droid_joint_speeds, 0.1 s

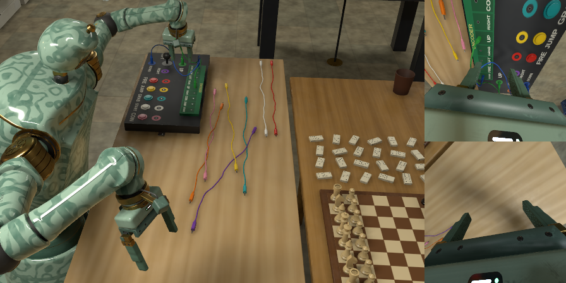R joints 134 82 -87 115 -137 128 -173, 489 -444 993, 32 -13 -94, -38 -92 -1, 110. L joints 115 96 -78 112 136 -138 147, 407 543 921, 4 20 -98, -99 16 -1, 57. Torso joints 156. Base. Camera 663 -1176 1840, -6 79 -60, 100 8 1

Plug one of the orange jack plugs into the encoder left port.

[0.00, 0.00, 0.00, -0.01, 0.00, -0.01, 0.00, 0.00, -0.01, -0.02, 0.02, 0.03, 0.02, -0.01, 0.06, 0.48, 0.000, 0.000, 0.000, 0.00]
